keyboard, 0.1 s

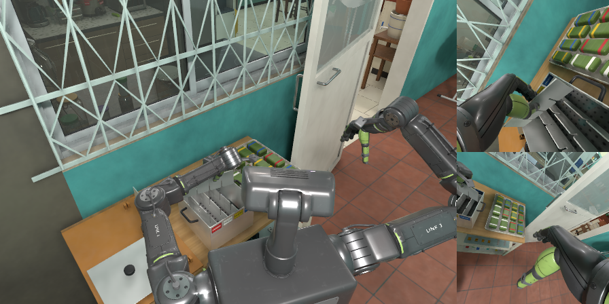R 398 639 815, 0 100 0, -28 0 96, 96, tips 15 -12 123, 21 106 124, 4 106 125, -13 107 122, -28 104 102. L -60 874 937, -21 98 2, 33 9 -94, 0, tips 15 -39 124, 23 -52 126, 6 -52 126, -10 -43 56, -22 -42 50. Base. Camera 1089, 0 62 78, 100 1 0

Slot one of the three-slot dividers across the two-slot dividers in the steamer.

L> a1 f7 w1 q3
